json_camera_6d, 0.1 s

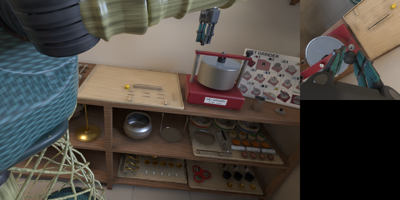R 283 -321 998, -10 84 53, -58 -48 65, 33. Base. Camera 581, 10 -84 -54
{"arm": {"position": [0.283, -0.321, 0.998], "rotation": [-0.808, 0.247, -0.536, -0.582, -0.484, 0.654], "gripper": 0.033}, "base": [0.000, 0.000, 0.000]}

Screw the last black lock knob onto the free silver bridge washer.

{"arm": {"position": [0.272, -0.313, 0.993], "rotation": [-0.808, 0.247, -0.536, -0.582, -0.485, 0.653], "gripper": 0.000}, "base": [0.000, 0.000, 0.000]}
